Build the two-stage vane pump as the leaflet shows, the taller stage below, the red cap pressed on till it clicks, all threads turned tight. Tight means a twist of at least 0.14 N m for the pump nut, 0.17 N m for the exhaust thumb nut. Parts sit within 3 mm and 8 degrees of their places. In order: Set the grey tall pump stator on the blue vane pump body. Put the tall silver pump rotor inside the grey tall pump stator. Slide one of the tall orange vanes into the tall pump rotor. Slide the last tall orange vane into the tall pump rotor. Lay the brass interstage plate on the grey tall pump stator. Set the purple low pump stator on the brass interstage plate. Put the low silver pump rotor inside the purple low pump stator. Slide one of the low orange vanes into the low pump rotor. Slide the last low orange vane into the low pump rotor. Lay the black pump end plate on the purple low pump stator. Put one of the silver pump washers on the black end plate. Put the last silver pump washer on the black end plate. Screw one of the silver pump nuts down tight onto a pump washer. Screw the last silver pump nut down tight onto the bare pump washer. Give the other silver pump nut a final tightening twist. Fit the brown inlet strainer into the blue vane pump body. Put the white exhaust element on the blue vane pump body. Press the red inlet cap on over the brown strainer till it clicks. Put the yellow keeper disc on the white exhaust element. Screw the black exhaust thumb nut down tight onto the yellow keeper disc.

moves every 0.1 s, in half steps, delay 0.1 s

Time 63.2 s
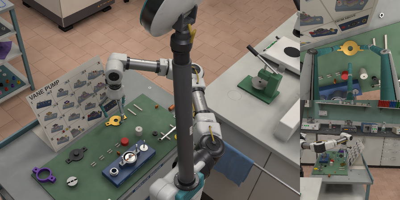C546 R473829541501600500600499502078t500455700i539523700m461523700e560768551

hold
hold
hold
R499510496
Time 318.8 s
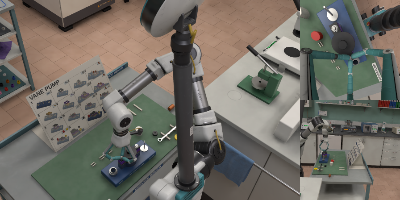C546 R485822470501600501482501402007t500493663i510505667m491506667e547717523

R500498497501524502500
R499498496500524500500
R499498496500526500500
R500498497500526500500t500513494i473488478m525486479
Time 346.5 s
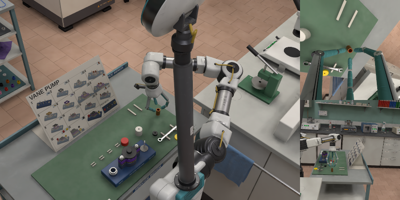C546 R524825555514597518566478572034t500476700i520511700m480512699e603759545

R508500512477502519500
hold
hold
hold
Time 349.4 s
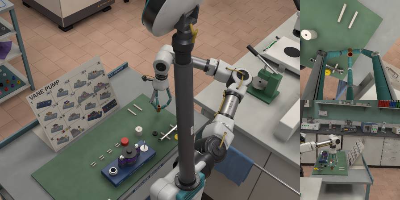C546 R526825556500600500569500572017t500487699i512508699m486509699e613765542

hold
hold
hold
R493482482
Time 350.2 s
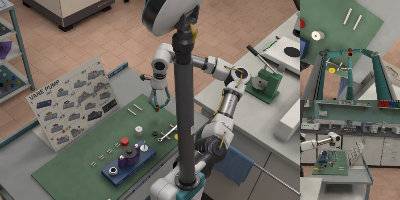C546 R522820550500600500569500572017t500487699i512508699m486509699e610763543

R438450382500500497500e434444509
R438454375e427442507
R436458373e422442504
R438458372e418442499
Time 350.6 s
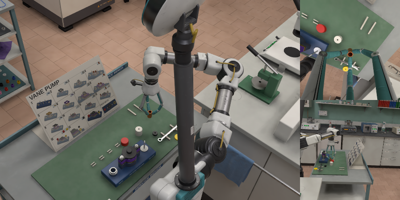C546 R513812532501600501569498572017t500487699i512507699m486509699e600754544

R438458372500502500500e413438493
R436458373e406438488
R436460373e402436481
R436460373500500500500t500506499m509494497e399436474
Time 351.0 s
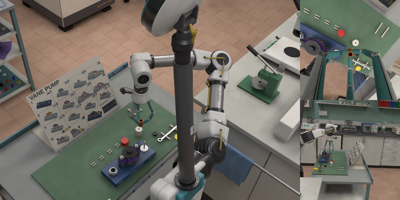C546 R502806512502600502570498572017t500487699i512507699m486509699e585743544

R436460373
R436460370502500499500
R436464370e393444455
R435476369e391448446
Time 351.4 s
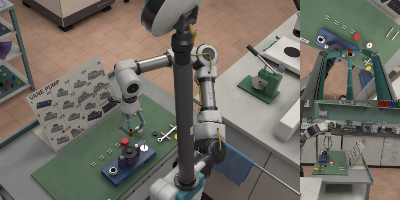C546 R492799492502600502570497572017t500486700i512507699m486508699e567732539

R436494370499500498500t500505499i494496498m507497498e391456443
R439516376e391470443
R444538385e396482446
R456568409500500500500
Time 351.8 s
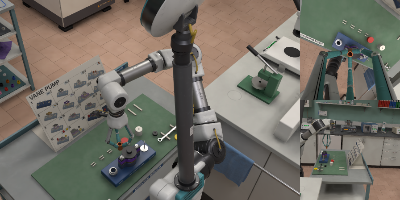C546 R481799472504600503569496572017t500486700i513507700m486508699e548723529

R468588435
R481588459
R489574475
R495546485
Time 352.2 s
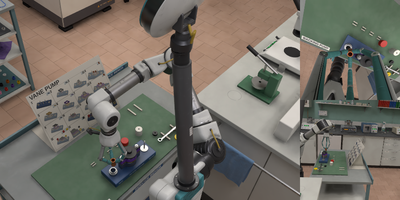C546 R475812462504600503570495572017t500486700i513507700m486508699e534724523

R499524490
R500508494
hold
hold
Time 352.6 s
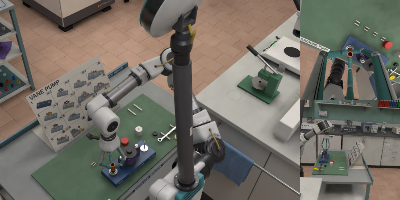C546 R475817461504600503570496572017t500486700i513507700m486508699e531726523

hold
R496498501491500492500
R494500505483500483500
R492504506483500483500
R495508504490500488500
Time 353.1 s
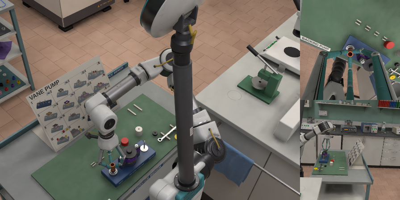C546 R475817461508600497569496572017t500486700i513507700m486508699e530728525

R497506500
R497502500502500499500
R499502498507500505500
R503502495511500509500e509478489
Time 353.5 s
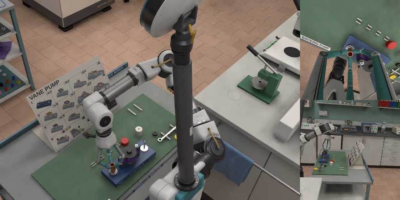C546 R474818461512599494569496572017t500486700i513507700m486508699e529732527

R508502488512500514500
R510504487513500515500
R506504492
R503504495505500506500t500505498m506495497
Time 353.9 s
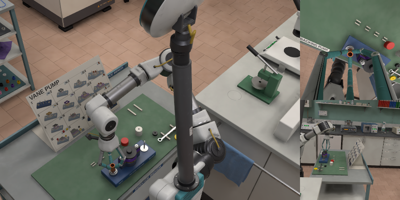C546 R475819461505600501570496572017t500486700i513507700m486508699e530728524

Rt500506498i493496498m507495497
Ri492495498m508495497
Rt500507498i491495497m510494497
hold
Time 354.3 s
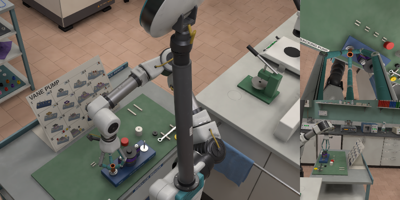C546 R475819461503600502570496572017t500486700i512507699m486508699e531726523

R500494497i492495497
R500484497m509495497
R500480497
Rt500506498i493495498m508495497
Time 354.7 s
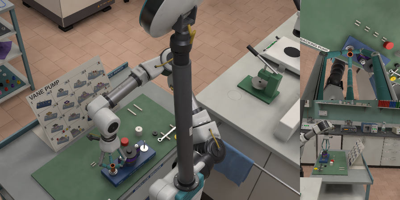C546 R475818461503600502570496572017t500487700i512507699m486508699e531726523

R500490497t500505498i494496498m507496497
Rm507496498
Rm506496498
Rt500505499
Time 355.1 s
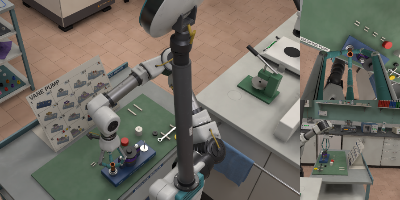C546 R475816461503600502570496572017t500486699i513507700m486508699e532726523

R500498497499500498500
R498502501489500493500
R495506507480500486500
R495510507480500486500
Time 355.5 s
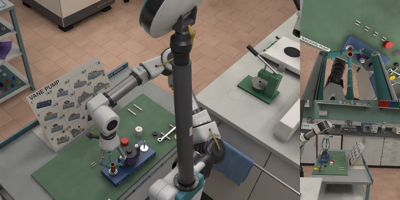C546 R475816461505600499570497572017t500486700i513507700m486508699e531726524

R495510504
R497506500
R496502498500500500500
R499502498505500506500
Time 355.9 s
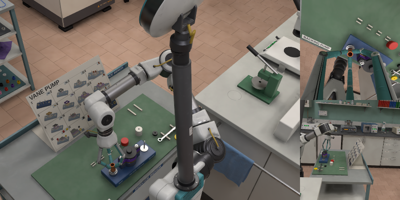C546 R475818461510599492569499572017t500486700i513507700m486508699e531732528

R503502495509500511500
R508504491512500514500
R509504489513500515500e513470484
Re510476487
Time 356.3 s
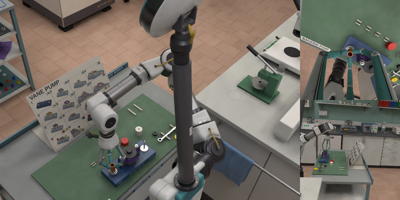C546 R475819461505600496569499572017t500486700i513507700m486508699e532730527

R503502495
R502500496503500503500
hold
hold
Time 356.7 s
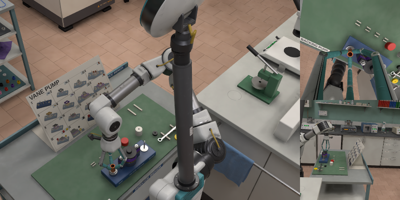C546 R475819461501600500569500572017t500486700i513507700m486508699e533727525

hold
R500512497t500512495i485491494m515492494
R500524497t500522491i473485488m527485488
R502530496t500529487i464479480m536480481
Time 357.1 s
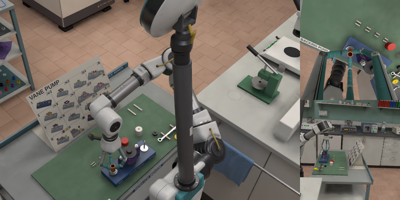C546 R475820461501600500569500572016t500487699i512507700m486508699e533727525

R500526497t500521492i472483487m528483487
R500516497t500506498i490494496m509494496
Rt500498501i501500500m499500500
Rt500498500i501501500m498500500
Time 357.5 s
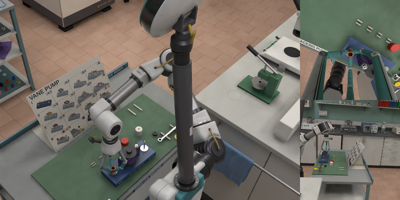C546 R475824461501600500569500572016t500488698i513508700m486509699e531729525

Rt500498500i502501500m498501500
Rt500498500i502501500m498501500
Rt500494500i505503500m496503500
Rt500493501
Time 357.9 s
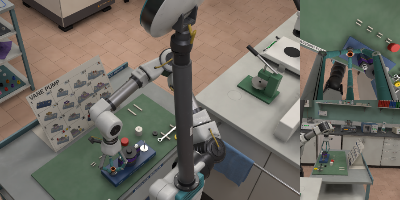C546 R475825461501600500569500572023t500484699i515509700m483510699e531729526

Rm498501501
hold
R500494497t500497500i503501500m498500500
R500476497t500493500i506503500m494503500
R502452499502502499500
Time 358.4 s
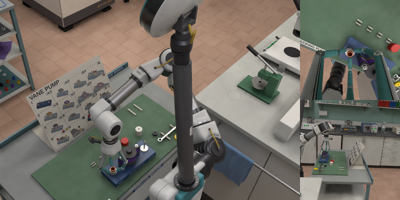C546 R475824461501600500569500572033t500477700i520512700m480512700e531729526

R505426506t500496500
R510412518500506500500
R519410544500514500500
R531416571500524500500e590486528
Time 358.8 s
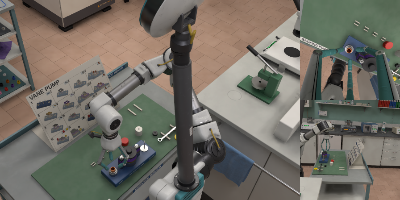C546 R476815462501600500570499571046t500471700i525514700m475515700e535726526

R542440598500534500500e608498540
R550464617500540500500e617514547
R555486626500544500500e619528551
R556504631502546499500e615538549
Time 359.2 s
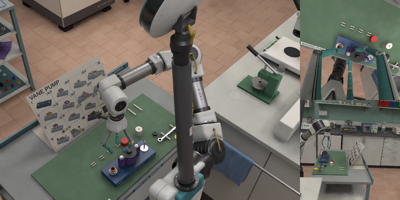C546 R482804476500600500581500559046t500471700i525514700m475515700e551725531

R555522629503546500500e611546544
R554540625503544500500e603554541
R553554620503542500500e598560537
R550564617502540499500e592564534
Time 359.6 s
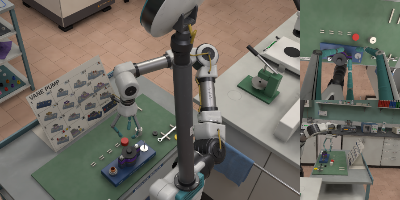C546 R491807498500600500593500536046t500471700i525514700m475515700e570731539

R548570609502538499500e582564528
R542570598502532499500e572560523
R534564576503522500500e557552517
R524552553e540542513
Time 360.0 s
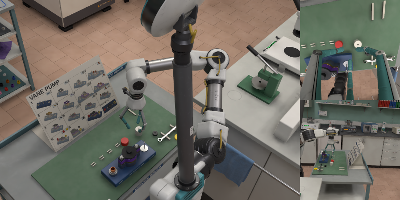C546 R499818516500600499599500516046t500471700i525514700m475515700e583741543

R513534528e523528509
R505518512e510516505
R501506502500500500500e507508502
hold
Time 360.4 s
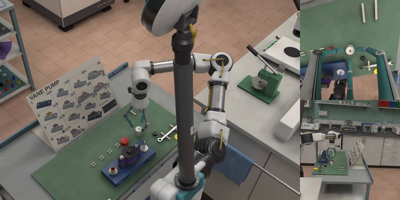C546 R502825523500600500599500511046t500471700i525514700m475515700e588746545

hold
hold
R500512497
R499528496
